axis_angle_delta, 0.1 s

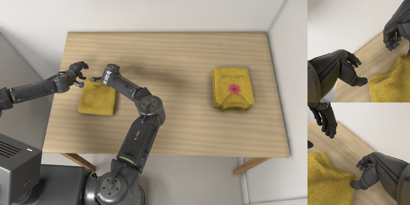R 655 -57 852, 4 14 -99, 100 6 5, 41, tips 13 12 104, 18 66 105, 3 66 106, -11 66 102, -23 68 92. L 653 69 876, 27 -16 -95, -96 5 -28, 40, tips 12 -13 105, 18 -66 106, 3 -66 106, -11 -66 102, -23 -68 92. Base. Camera 28 -361 1952, 40 6 -91, 6 -100 -4

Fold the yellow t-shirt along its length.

right position: 0.0 -0.1 1.0; rotation: 0.15 -0.99 0.00 8.5; gripper: 4.1; thumb: 0.0 0.0 0.0; index: -0.1 0.1 0.0; middle: 0.1 0.0 0.0; ring: -0.1 0.0 0.0; little: 0.0 0.0 0.0
left position: 0.2 -0.1 -0.1; rotation: -0.08 -1.00 0.00 2.4; gripper: 4.1; thumb: 0.0 0.0 0.0; index: 0.0 0.0 0.0; middle: -0.1 0.0 0.0
base: 0.0 0.0 0.0
